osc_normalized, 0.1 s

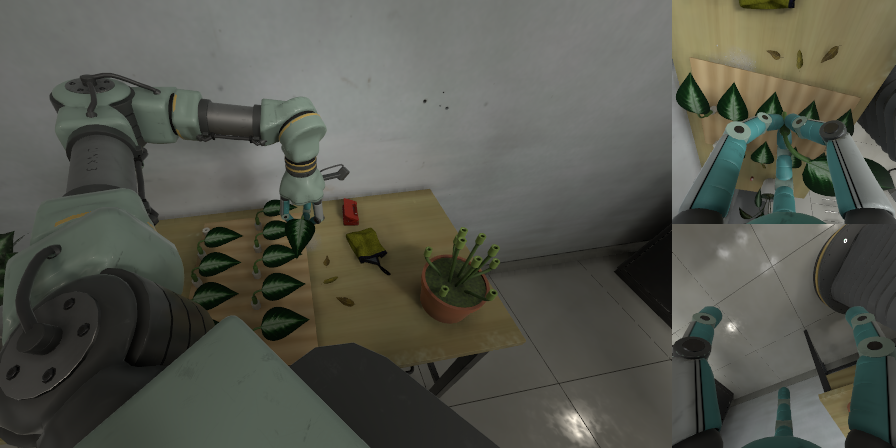R 252 -430 200, 0 0 -100, 16 99 0, 142, tips 0 -82 147, 71 41 147, -71 41 147. L 388 401 230, -1 4 -100, 4 -100 -4, 5, tips 0 10 146, 8 -5 146, -11 -6 146. Base. Head 40 46. Camera 85 52 698, 53 44 -72, 64 -77 0

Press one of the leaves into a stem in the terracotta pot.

[0.000, 0.000, 0.000, 0.000, 0.000, 0.000, -1.00, 0.000, 0.000, 0.000, 0.000, 0.000, 0.000, 0.000, 0.000, 0.000, 0.048, -0.165, 0.017, -0.006, -0.006, -0.178, 1.00, 0.000, 0.006, 0.000, 0.000, 0.000, 0.000, 0.000, 0.000, 0.000, 0.000, 0.000, 0.000, 0.000, 0.000]
